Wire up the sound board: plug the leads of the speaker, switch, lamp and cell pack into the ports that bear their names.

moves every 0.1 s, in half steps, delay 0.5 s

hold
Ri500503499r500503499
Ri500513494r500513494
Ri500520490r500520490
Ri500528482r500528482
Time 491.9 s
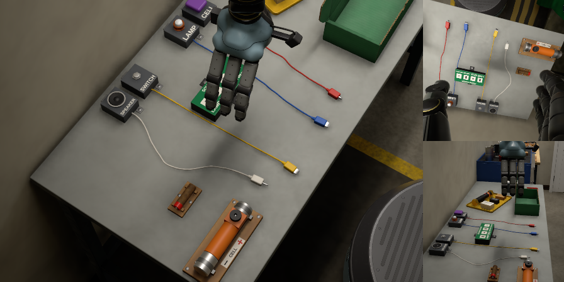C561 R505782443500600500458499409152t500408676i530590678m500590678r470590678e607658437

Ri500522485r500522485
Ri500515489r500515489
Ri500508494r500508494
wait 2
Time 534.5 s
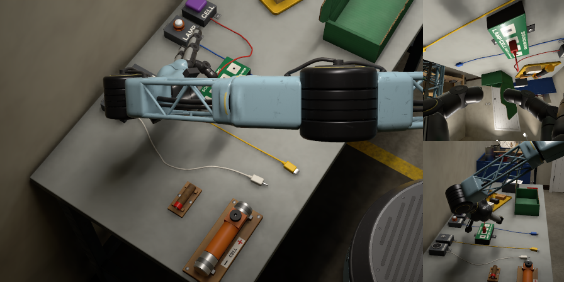C561 R495828462568561542458486589031t500472658i530625657m500526660r470624658e539727390

R530514470501536513500
R532516469501538513500e511480499
R532518474500538513500
R532520474500536513500
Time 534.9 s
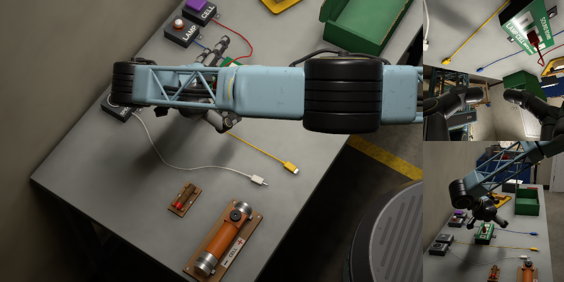C561 R502830455571566523485482597031t500472658i530625657m500526660r470624657e540724391

R531520477501536513500
R531522477501536513500
R531524477501536513500
R532524478501536513500
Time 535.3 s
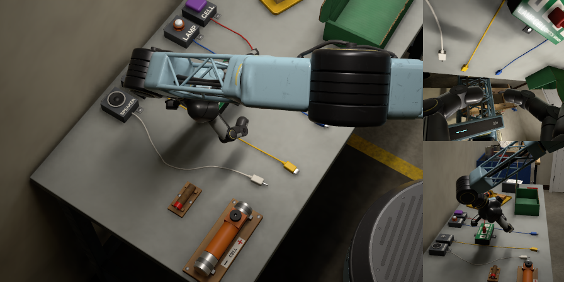C561 R508834448568573505513480597031t500472658i530625657m500526660r470624657e542719391

R530524479502536514500
R532526478502536514500
R532526478501536513500e515476499
R530526479501536513500e515478499
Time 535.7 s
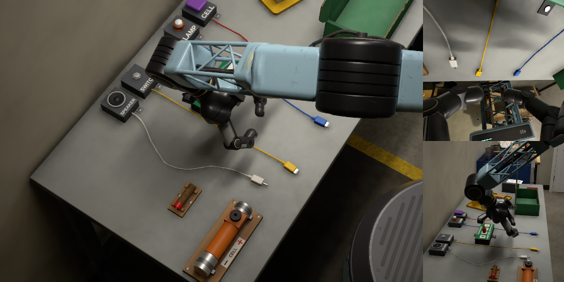C561 R515839443561579489540482590031t500472658i530625657m500526660r470624657e545714392

R530526479501536513500e516476501
R530526479502534514500e516474506
R530530479501534513500e513478505
R529532477501530511500e510484502
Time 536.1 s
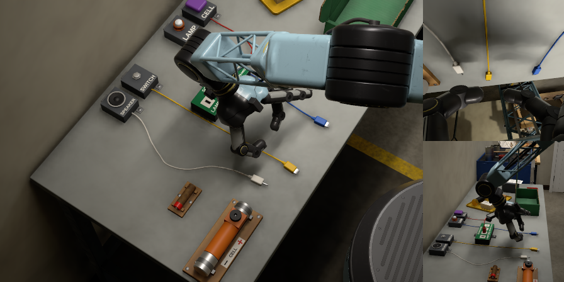C561 R521844438548584475564485575031t500472658i530625657m500526660r470624657e548708393

R524530480502520508500
R517526485
R509516491
R503506496500500500500
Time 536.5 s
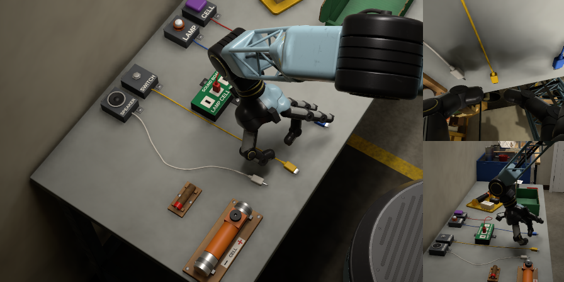C561 R527851433532588466583492556031t500472658i530625657m500526660r470624657e551704394

hold
hold
R501498502500486500500t500501500m500498500
R503496501500474500500i500499501m500497499
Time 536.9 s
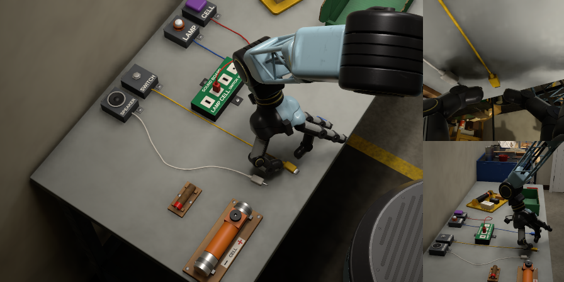C561 R531856430526590464588494548031t500472658i530625657m500526660r470624657e551703393

R503496501500468500500t500504498i500496503m500492497r500497502
R503498501500466500500t500501500i500500499m500499500r500500499
R501498502500464500500t500503499i500498502m500495499r500499501
R500498500500464500500t500500501i500503497m500503502r500505496e502506477
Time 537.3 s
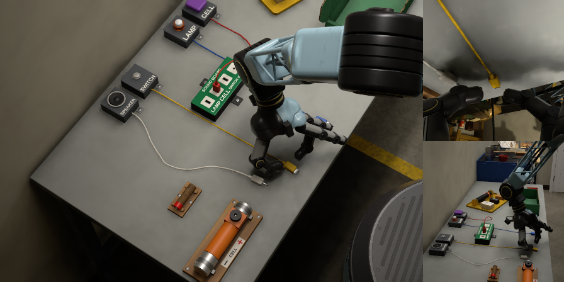C561 R531856430527590465586494551031t500472658i530625657m500526660r470624657e551703393

R503498501500466500500r500505496
R503498501500470500500t500499501r500504496
R503498501500482500500
Ri500503497
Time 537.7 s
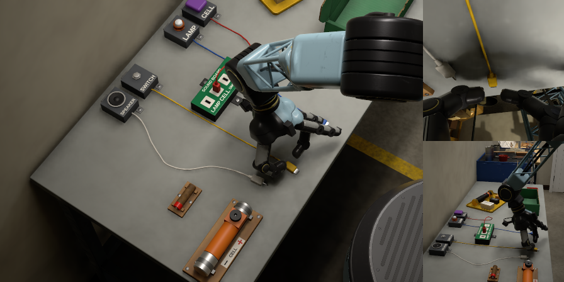C561 R531856430535590472570495571025t500474657i530623658m500522659r470619662e552704391

Ri500503497
Ri500503497
Ri500503497
R498504501i500506494
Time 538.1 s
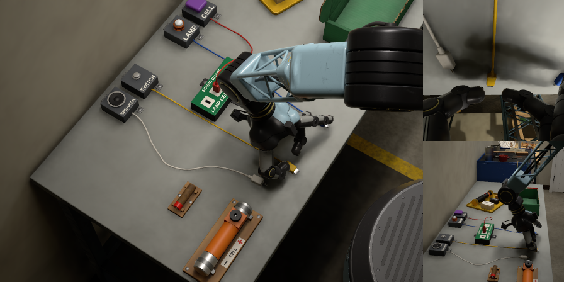C561 R532855431539590480554495584027t500474658i530620661m500524660r470624658e552704387

R498508501
R500512500
R500512500503502501500
R500512500
R500510500
R499512503
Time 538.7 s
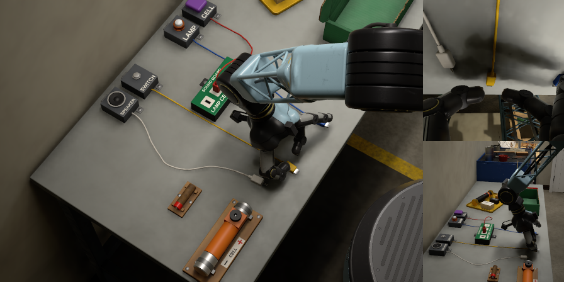C561 R532856431540590480554495584027t500473658i530618663m500524660r470625657e552705387

R501512502
R500510500
R499508498
R500506500
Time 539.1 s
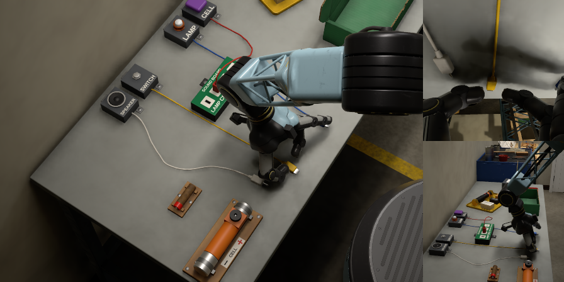C561 R532858431539590481555494583027t500473658i530619662m500524660r470625657e551706387

R502506499
R502506499i500506494
R500508500i500507494
R500500500i500507494
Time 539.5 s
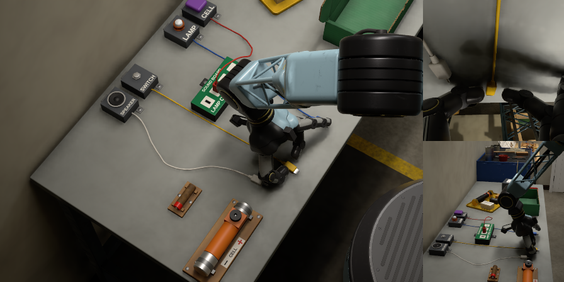C561 R532861431539590481555494583027t500473658i530619662m500524660r470625657e550708387

Ri500506494
Ri500503497
Ri500501499
R500498500
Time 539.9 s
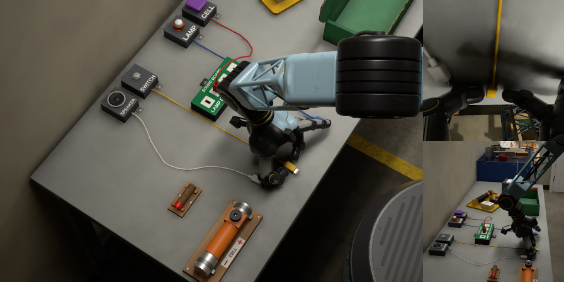C561 R532862431539590481555494583027t500473658i530620661m500524660r470625657e549709387

hold
Rt500502500i500501499m500498500
R500504500t500505500m500495500
R500506500
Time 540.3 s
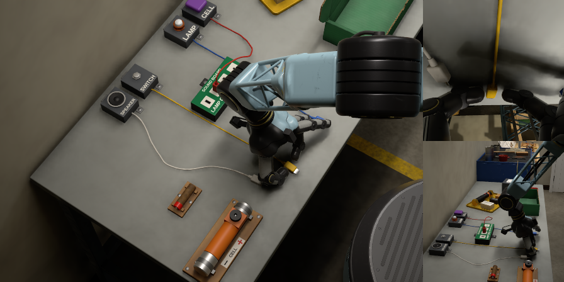C561 R532862431539590481555494583027t500473658i530623658m500524660r470625657e549708387

Rt500504500m500495500
Rt500503500m500495500
Rt500503500m500495500
Rt500503500m500495500
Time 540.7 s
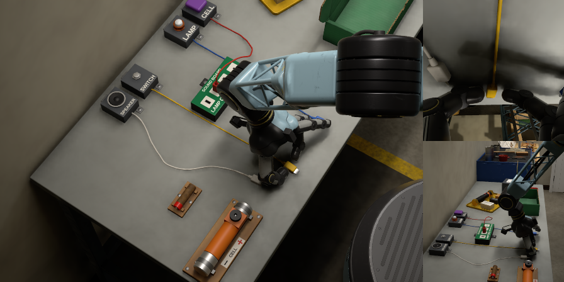C561 R532862431539590481555494583026t500474658i530624658m500523660r470625657e549708387

Rt500499499m500499499
Rt500501498i500499500m500496497r500497503
Rt500503498i500495504m500493496r500493506
Rt500504498i500492507m500493496r500493506
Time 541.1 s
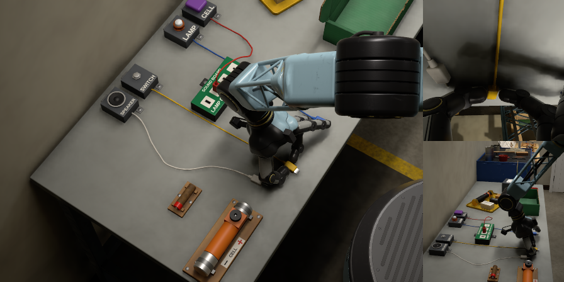C561 R532862431539590481555494583016t500478658i530623658m500517660r470625657e549709387

Rt500505498i500490508m500493497r500492506
Ri500490508r500492506
Rr500492506
Rr500492505
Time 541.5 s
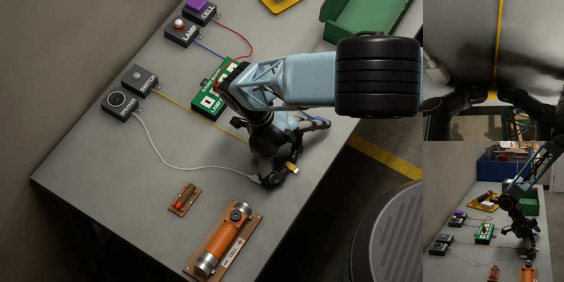C561 R532862431539590481555494583013t500479657i530622660m500515659r470623659e549709387

R500500500t500506497i500490507m500491496r500492505
R493488503498500501500t500511495i500492506m500483491r500492505
R486470509499500503500t500516492i500492506m500476486r500492505
R481454516499496507500i500492505m500476485r500492504
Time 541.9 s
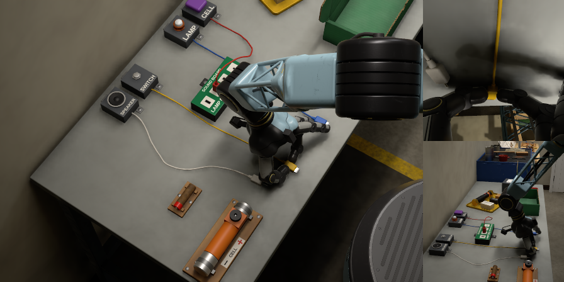C561 R532862431539590482555493583012t500479657i530619662m500515659r470613666e549709387

R477444522497490512500t500513493i500493505m500480489r500494503
R475446523494484520500t500509496i500492505m500485493r500493503
R477450522493480528500t500508496i500493504m500487494r500494503
R481452520494478529500t500510495i500499501m500485492r500495502
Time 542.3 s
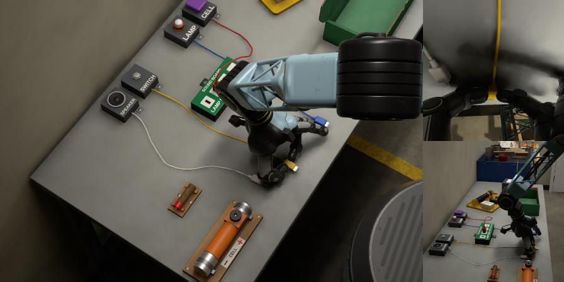C561 R530859432539590482555493583011t500480657i530612667m500514659r470604672e551707387

R481452520494478529500t500511494i500499500m500482490r500498501e549438530
R479454521495478531500t500513493i500499500m500480488e549442534
R480454523495478531500t500514492i500500499m500478486r500501499e551442542
R481452525494478529500t500516491i500498501m500476485e550444549
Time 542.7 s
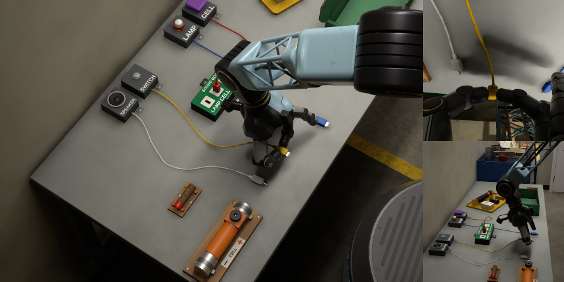C561 R525848436528594483546503589011t500480658i530603673m500514660r470596676e558695392

R481456526494478529500i500496502
R479460530494480529500i500494503
R478462533494480529500i500496502
R478464537494478529500
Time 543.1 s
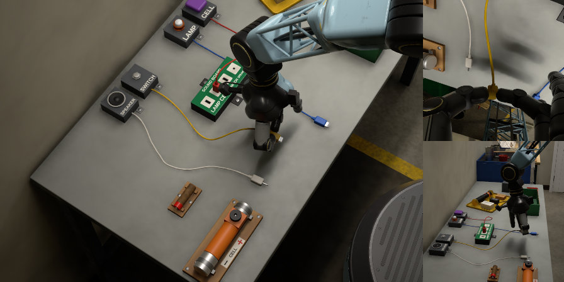C561 R520838441509598482529515595011t500480658i530602673m500514660r470594677e568682401

R478468539494478529500i500498501
R478474543494478529500
R479478545493478532500
R478484548493480532500
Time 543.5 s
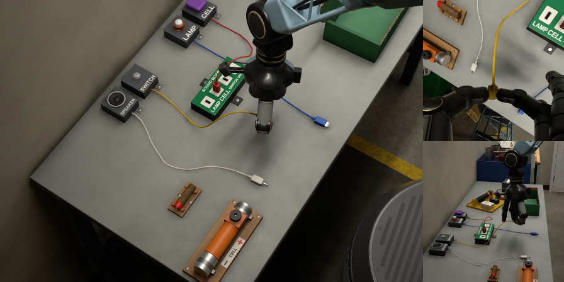C561 R515829447491597477509524597010t500481658i530597675m500514660r470594676e577673413

R479486550492480530500
R480490551494478529500
R480494551494478529500
R480502551492478530500
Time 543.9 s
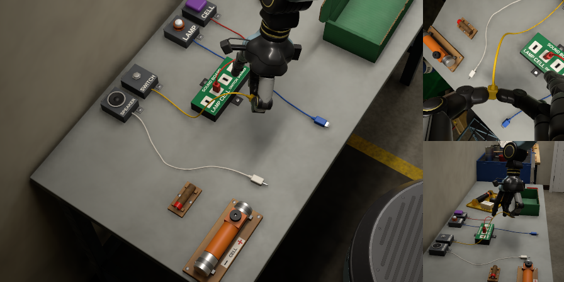C561 R510823455475592470487527595010t500481658i530596676m500514660r470594676e582670426

R478506552492480530500e475534569
R480514551492480530500e471540569
R480518547493478532500
R482526546493478532500
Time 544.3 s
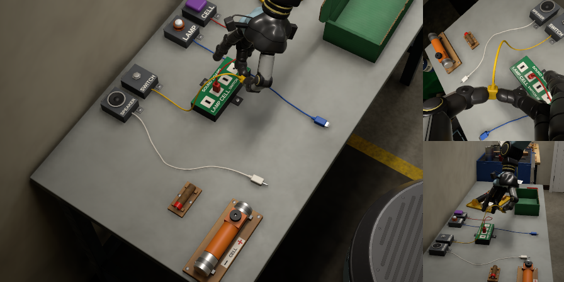C561 R505821466462584461465526590010t500481658i530596676m500514660r470594676e581672440

R485532543492480530500
R485538538492480530500
R484540536492478530500
R485542534492478530500
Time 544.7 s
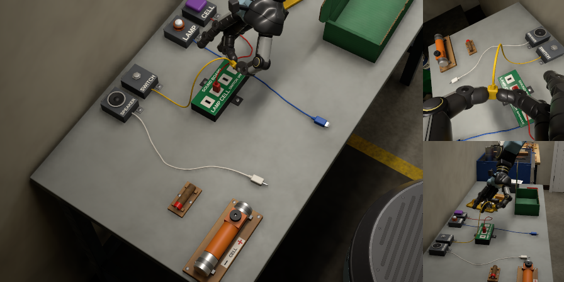C561 R500823476452572450446520582010t500481658i530596676m500514660r470594676e575680455

R487544528494480529500
R490550516495482527500
R492554506495486522500e477576550
R493550499495492513500e479560530
